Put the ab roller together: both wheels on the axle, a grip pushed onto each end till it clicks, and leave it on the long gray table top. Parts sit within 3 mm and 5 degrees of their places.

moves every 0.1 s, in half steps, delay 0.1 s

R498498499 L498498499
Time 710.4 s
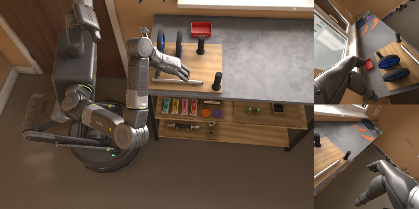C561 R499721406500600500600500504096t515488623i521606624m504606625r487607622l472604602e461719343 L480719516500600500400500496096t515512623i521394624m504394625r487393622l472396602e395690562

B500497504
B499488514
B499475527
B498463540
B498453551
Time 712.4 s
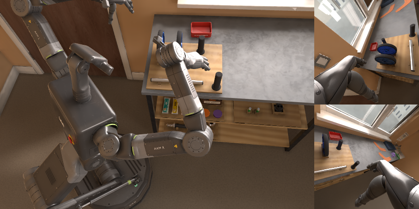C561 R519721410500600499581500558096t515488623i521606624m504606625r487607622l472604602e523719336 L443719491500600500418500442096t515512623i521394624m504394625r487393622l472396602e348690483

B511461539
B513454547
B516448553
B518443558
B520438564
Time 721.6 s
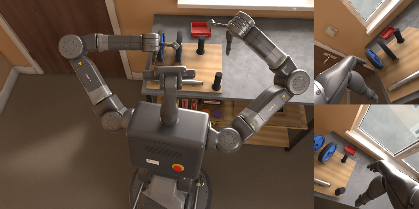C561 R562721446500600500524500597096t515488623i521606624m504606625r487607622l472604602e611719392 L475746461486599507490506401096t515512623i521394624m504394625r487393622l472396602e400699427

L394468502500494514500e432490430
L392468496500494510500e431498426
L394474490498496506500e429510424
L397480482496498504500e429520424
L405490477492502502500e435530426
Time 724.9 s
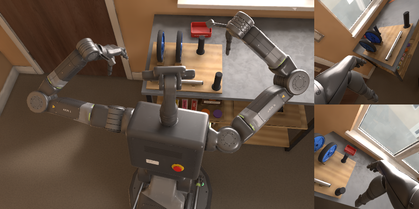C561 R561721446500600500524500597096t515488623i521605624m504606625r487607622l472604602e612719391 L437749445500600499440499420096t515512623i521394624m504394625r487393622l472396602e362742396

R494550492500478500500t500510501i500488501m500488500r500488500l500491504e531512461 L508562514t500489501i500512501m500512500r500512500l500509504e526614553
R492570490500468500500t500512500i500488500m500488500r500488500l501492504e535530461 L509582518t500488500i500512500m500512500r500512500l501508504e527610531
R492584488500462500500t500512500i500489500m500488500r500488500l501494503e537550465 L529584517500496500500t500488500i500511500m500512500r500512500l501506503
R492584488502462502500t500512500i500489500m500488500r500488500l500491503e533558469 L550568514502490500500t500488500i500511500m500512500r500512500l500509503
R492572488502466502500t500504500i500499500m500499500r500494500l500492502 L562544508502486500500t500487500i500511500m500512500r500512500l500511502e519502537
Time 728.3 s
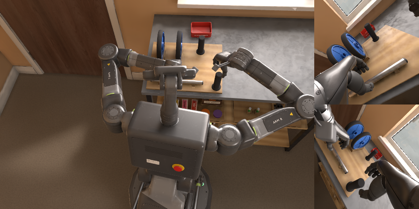C561 R557765442500600500469500595051t515514624i521580626m504580625r488581622l473583609e625742375 L507786452500600500487500401041t515481624i521425626m504424625r488424622l472422610e428743453

R496508500502522500500 L494518498e492492500
R496526498500518500500 L496522500
R496542498500510500500 L496522500
R498554498 L498524498
R498554498 L498526498
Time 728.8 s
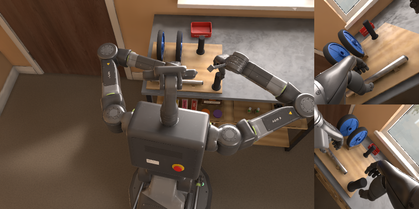C561 R556771442500600500481500598051t515514624i521580626m504580625r488581622l473583609e625745376 L506791452500600500487500401041t515481624i521425626m504424625r488424622l472422610e427744453

R498548498 L500526498
R498540498t500503500i500497500m500497500r500497500l500497500 L498526500t500498500i500504500m500503500r500503500l500501500
R498526500t500505500i500495500m500495500r500495500l500494500 L498522498t500496500i500506500m500505500r500505500l500503500
R498516500i500495500m500495500r500495500 L498514500t500496500i500506500m500505500r500505500l500503500
Rt500504500i500494500m500495500r500495500l500495500 L498506498t500496500i500506500m500505500r500505500l500504500
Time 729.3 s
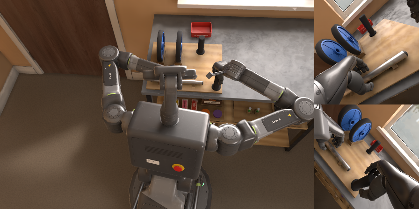C561 R556782442500600500481500598045t515517624i521577626m504577625r488577622l473579609e625749374 L506798452500600500487500401035t515479624i521429626m504428625r488428622l472424610e428747452

Rt500504500i500494500m500495500r500495500l500495500 Lt500496500i500506500m500505500r500505500l500504500
R498498498i500494500m500495500r500495500l500495500 Li500506500m500505500r500505500l500504500
Rt500504500i500494500m500495500r500495500l500495500 Lt500496500i500506500m500505500r500505500l500504500
Rt500504500i500494500m500495500r500495500l500495500 Lt500496500i500506500m500505500r500505500l500505500
Rt500504500i500494500m500495500r500495500l500495500 Lt500496500i500502499m500505500r500505500l500505500
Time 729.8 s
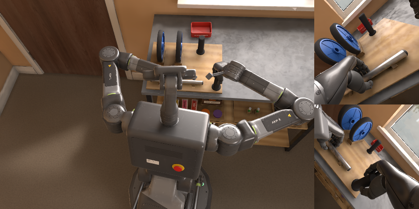C561 R556782442500600500481500598031t515522624i521568626m504569625r488570622l473571609e625749374 L506798452500600500487500401023t515473624i521437626m504435625r488435622l472430610e427748452

Rt500499500i500499500m500495500r500495500l500495500 Lt500496500i500501499m500505500r500505500l500506500
Rt500504499i500496499m500499499r500493500l500494500 Lt499500500i500504499m500501500r500501500l500507500
Rt501513497i500493498m500498499 Lt500492498i500509498m500502499r500502499l500509500
Rt502521495i500490497m500497498 Lt501484495i499512497m500504498r500504499
Rt501516497i499492498 Lt502479493i499514495m500506497r500504499
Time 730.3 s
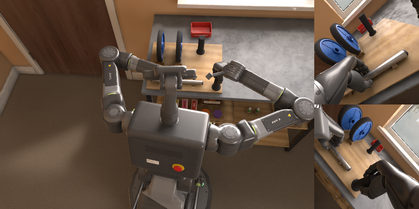C561 R556782442500600500481500598027t515524624i521565626m504567625r488561622l473563609e625749374 L506798452500600500487500401018t515471624i521438626m504438626r487438622l472441610e427748452

Ri499490497m500494498r500499500l500499500
Lt502480493i499515495m500507497r501505498l500501500
R500494498l500499500 L498494498
R498486498 L498488498
R500474500500502502500 L494474498
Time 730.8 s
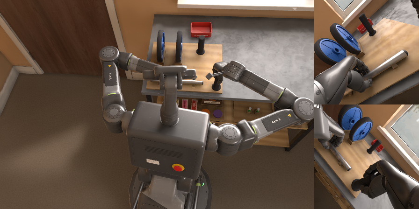C561 R556782442500600500481500598026t515525624i521565625m503567625r488560622l473562609e625749374 L506798452500600500487500401016t515470624i520439626m504438625r488438622l472444610e427747452

R500464500500504506500 L486460498t502479493r500503499e488474498
R504462502496506512500 L468450503e466468493
R510470504493508520500t501516496i499490497 L444446506e438468486
R514480508491512528500t501518495i499489497m501493498 L420446511e411472475
R516488509491514534500t501520494i499488497 L403452517e391476460
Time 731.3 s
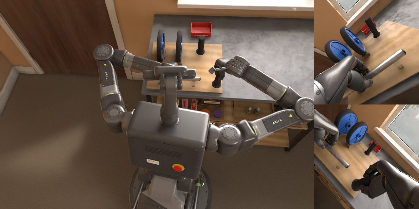C561 R557775443490599497486501599025t515525624i521565625m503567625r488560622l473562609e626747371 L498788453500600500487501401016t516470624i520439626m504439625r487440621l472444610e416741450

R516490509491514536500t502520494 L395460522
R516492509489516536500 L393472530
R516494509489516536500i499488496m501492497 L393482538
R516494509489516536500 L392488544
R518492509491516536500 L392490546
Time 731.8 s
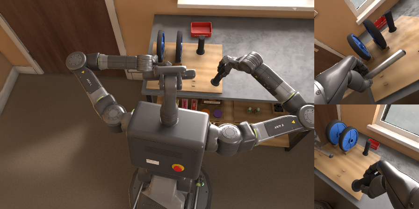C561 R560773445459591492497508600025t515526624i521565626m504568626r488560622l473562609e628749364 L472781461500600500487500401016t516470624i520439626m504439625r487440621l472444610e387740433

R518492507491514536500 L392492544t500479493m501505498
R520494507489516536500 L392492548
R518496507489516536500 L400492551
R518496509489516536500 L418492561
R516496509489514536500 L441494576
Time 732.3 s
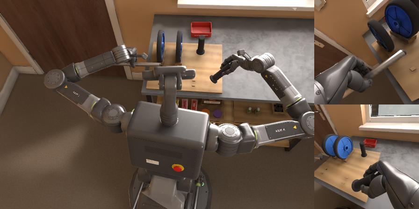C561 R564771447432573492507518598025t515526624i521564626m504567626r488560622l473562609e629752358 L447780473500600500487500401016t516470624i520439626m504439625r487440621l472444610e371742415

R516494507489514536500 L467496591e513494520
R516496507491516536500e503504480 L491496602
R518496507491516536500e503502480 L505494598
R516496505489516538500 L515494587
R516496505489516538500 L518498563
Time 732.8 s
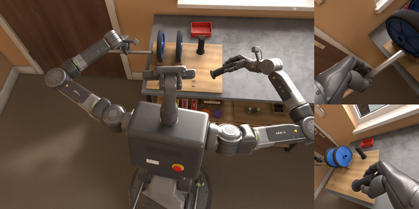C561 R567770450412548496512530595025t515526624i521564626m504567626r488560622l473562609e630753353 L441779497500600500487500401016t516470624i520439626m504439625r487440621l472444610e378741424

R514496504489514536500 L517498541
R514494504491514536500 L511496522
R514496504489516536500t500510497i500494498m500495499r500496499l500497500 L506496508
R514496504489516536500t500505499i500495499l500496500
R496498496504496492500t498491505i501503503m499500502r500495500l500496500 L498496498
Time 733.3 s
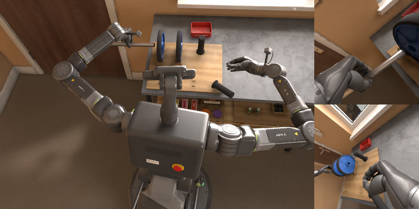C561 R570768452402519505513543590000t516543619i520554622m505559623r488558621l472560609e630755349 L444779505500600500487500401016t516470624i520439626m504439625r487440621l472444610e381741428

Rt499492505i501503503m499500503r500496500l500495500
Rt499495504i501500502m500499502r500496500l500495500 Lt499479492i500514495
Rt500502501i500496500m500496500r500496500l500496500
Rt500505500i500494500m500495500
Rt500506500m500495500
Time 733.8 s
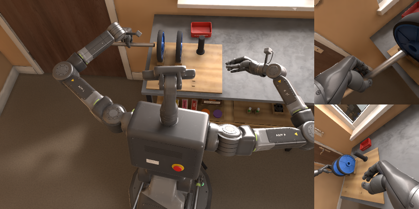C561 R569768451403525503513539591002t515537624i521554625m504556625r487552622l472553609e630755350 L444779505500600500487500401016t515470624i521439626m504439625r487439621l472444610e381741428

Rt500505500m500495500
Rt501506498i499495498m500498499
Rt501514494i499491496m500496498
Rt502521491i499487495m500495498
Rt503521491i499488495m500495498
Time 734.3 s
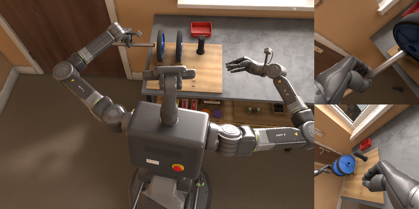C561 R569768451403525503513539591000t514543624i521551626m504551624r488551622l472553609e630755350 L444779505500600500487500401016t515470624i521439626m504439625r487439621l472444610e381741428

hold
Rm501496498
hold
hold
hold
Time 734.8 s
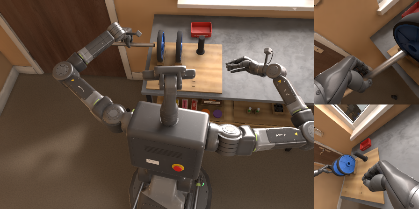C561 R569768451403525503513539591000t514545623i521551626m504550625r488551622l472553609e630755350 L444779505500600500487500401016t515470624i521439626m504439625r487439621l472444610e381741428

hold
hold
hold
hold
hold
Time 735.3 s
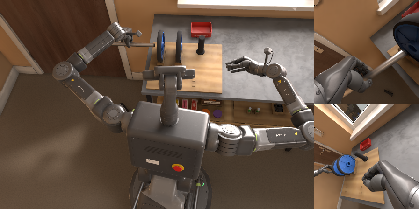C561 R569768451403525503513539591000t514545623i521551626m504550625r488551622l472553609e630755350 L444779505500600500487500401016t515470624i521439626m504439625r487439621l472444610e381741428

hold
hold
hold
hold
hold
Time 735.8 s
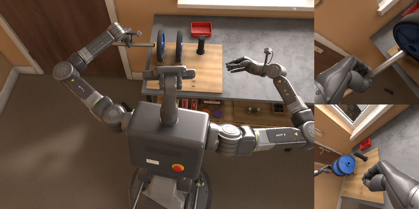C561 R569768451403525503513539591000t514545623i521551626m504550625r488551622l472553609e630755350 L444779505500600500487500401016t515470624i521439626m504439625r487439621l472444610e381741428

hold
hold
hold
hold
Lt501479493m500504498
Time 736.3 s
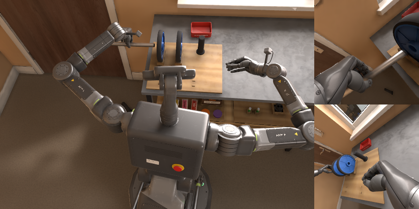C561 R569768451403525503513539591000t514545623i521551626m504550625r488551622l472553609e630755350 L444779505500600500487500401016t515470624i521439626m504439625r487439621l472444610e381741428

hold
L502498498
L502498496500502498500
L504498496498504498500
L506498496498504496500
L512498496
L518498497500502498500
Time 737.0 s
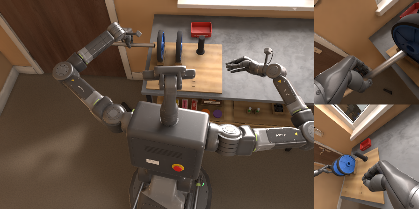C561 R569768451403525503513539591000t514545623i521551626m504550625r488551622l472553609e630755350 L445780504502600499485500401016t515470624i521439626m504439625r487439621l472444610e381742428

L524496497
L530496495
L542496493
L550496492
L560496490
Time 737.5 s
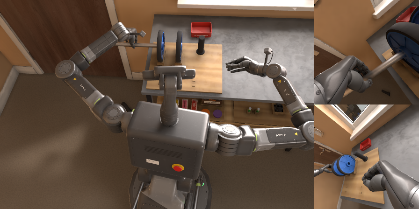C561 R569768451403525503513539591000t514545623i521551626m504550625r488551622l472553609e630755350 L453780504503600499484500401016t515470624i521439626m504439625r487439621l472444610e386742432

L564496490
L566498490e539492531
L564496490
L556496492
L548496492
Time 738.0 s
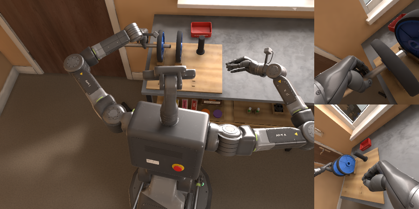C561 R569769451403525503513539591000t514545623i521551626m504550625r488551622l472553609e630755350 L469780502503600499484500401016t515470624i521439626m504439625r487439621l472444610e395741440

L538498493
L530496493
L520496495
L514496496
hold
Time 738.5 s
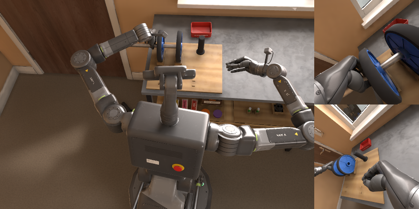C561 R569768451403525503513539591000t514545623i521551626m504550625r488551622l472553609e630755350 L477780500503600499485500401016t515470624i521439626m504439625r487439621l472444610e400741443

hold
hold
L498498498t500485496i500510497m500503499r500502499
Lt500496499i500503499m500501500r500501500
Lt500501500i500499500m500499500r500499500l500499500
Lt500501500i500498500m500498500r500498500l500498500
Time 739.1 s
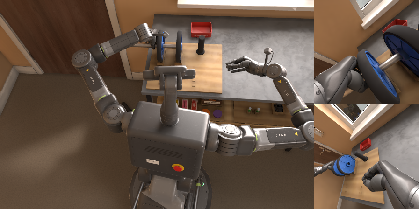C561 R569768451403525503513539591000t514545623i521551626m504550625r488551622l472553609e630755350 L477780500503600499484500401018t515472624i521439626m504439625r487439622l472444610e400741443

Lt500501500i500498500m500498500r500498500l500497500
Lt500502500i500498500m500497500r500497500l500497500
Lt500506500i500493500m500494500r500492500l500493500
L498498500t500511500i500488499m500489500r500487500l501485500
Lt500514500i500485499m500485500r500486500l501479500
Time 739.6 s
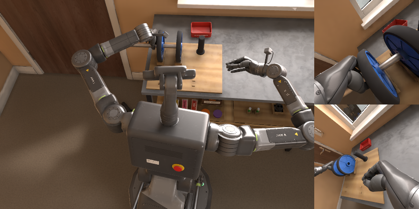C561 R569768451403525503513539591000t514545623i521551626m504550625r488551622l472553609e630755350 L477780500503600499484500401028t515476624i521433626m504433625r487432622l472437610e400741443

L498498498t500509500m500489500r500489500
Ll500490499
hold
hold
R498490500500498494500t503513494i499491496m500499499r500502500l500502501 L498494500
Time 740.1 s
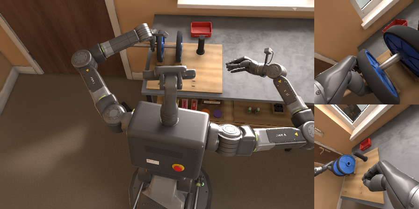C561 R569768451403525503513539591000t514545623i521551626m504550625r488551622l472553609e630755350 L477780500503600499484500401052t515487624i521420625m504420625r487419622l472417609e400741443

R498482500502496488500t502495500i500509501m500512501r500509501l497512502 L496486500
R496470500507492478500t501475502i501523501m500524502r500521501l499524501 L492468500
R496460498509488470500t501471502i500523500m500526501r500524500l501526499 L486452500
R496452498509486466500t500474501i499520499m500517500r500517499 L468440501
R496452500509486464500m500509499r500510499 L446442504e471476479
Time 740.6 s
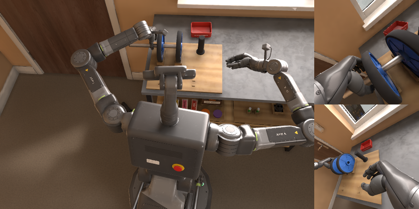C561 R569763451409540498513533594036t515522625i522573626m504575626r487573622l471578610e630752355 L476773501503600499484500401052t515487624i521420625m504420625r487419622l472417609e399738442

R494454500509486462500i499505499r500506500 L418452507e455484468
R494452498509486462500l500501500 L398466510e445494460
R494456494511486462500t500499500 L386482512e440506454
R492458490511486462500 L385494514e444506452
R492462488509484462500 L387510514498498500500
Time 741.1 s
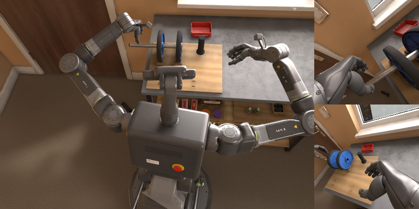C561 R569753450427567493510521597051t515514624i521580625m504580625r487581622l472583609e629747363 L453765504503600499484500401052t515487624i521420625m504420625r487419622l472417609e385737432

R492462488509484462500 L389524516496496500500
R492464488511484462500 L389538520494496500500
R492464488511486462500 L393544522494496500500
R490464488509486462500 L405554517496496502500
R492464486509486462500 L424566509496494502500
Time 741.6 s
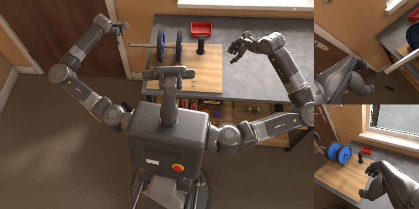C561 R568745448453588492503511599052t515513624i521580625m504580625r487581622l472583609e627740370 L426773509503600495487496401052t515487624i521420625m504420625r487419622l472417609e377741423

R492464486511484462500 L448586500496494500500
R492466486511484462500 L468600495494494500500
R492468486509486462500 L484610489494494502500e494520492
R492468486509486464500e487462520 L490616488494494502500e498520496
R494472488509488470500 L492616486496496500500e498522496
